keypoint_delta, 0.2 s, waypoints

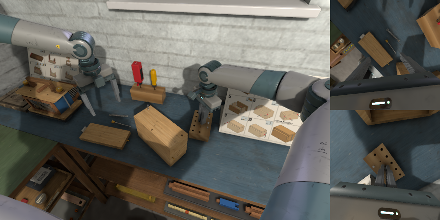R 150 582 511, 0 100 0, -46 0 89, 6. L -273 469 512, 0 100 0, 73 1 68, 109. Base. Camera 636, -3 70 71, 100 4 0

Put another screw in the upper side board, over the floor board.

R500486500497500506502500495 L500500500 B500500500
